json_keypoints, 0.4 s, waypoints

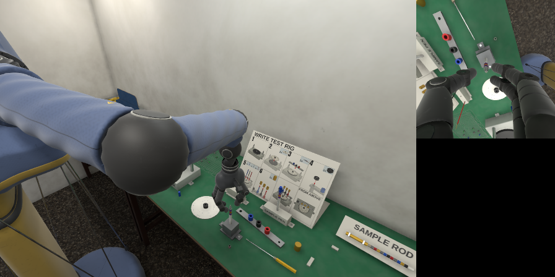R 600 -563 959, -1 0 -100, -94 33 1, 29, tips 0 -31 177, 15 22 178, -15 21 178. Base. Camera 183 -1046 1653, 48 70 -52, 80 -59 -5
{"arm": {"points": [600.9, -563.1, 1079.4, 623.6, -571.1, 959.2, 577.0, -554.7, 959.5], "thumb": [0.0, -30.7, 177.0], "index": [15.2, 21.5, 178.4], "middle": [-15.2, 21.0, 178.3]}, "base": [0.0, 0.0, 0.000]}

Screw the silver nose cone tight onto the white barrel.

{"arm": {"points": [595.4, -562.1, 1076.7, 611.7, -554.4, 956.5, 577.3, -570.2, 956.8], "thumb": [0.0, -22.9, 176.9], "index": [15.2, 18.3, 178.3], "middle": [-15.2, 18.1, 178.3]}}
